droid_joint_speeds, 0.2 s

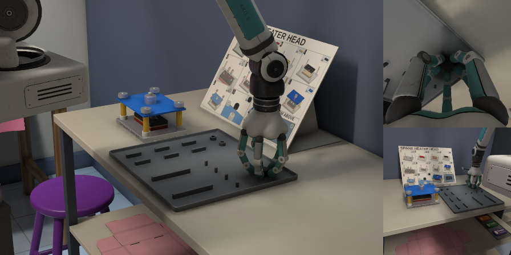R joints 24 54 96 0 30 93, 558 -222 22, 0 0 -100, -46 -89 0, 29, tips 0 -22 147, 22 -7 147, 13 19 147, -14 19 147, -22 -7 147. Torso joints 779. Base. Camera -484 -1125 645, 63 69 -36, 74 -67 1

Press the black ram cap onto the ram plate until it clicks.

[0.00, 0.00, 0.00, 0.00, 0.00, 0.00, 0.94, 0.000, -0.005, -0.002, -0.010, 0.004, -0.004, 0.004, 0.005, -0.001, 0.010, -0.016, -0.002, 0.017, 0.005, -0.002, 0.000, 0.000, 0.000, 0.00]
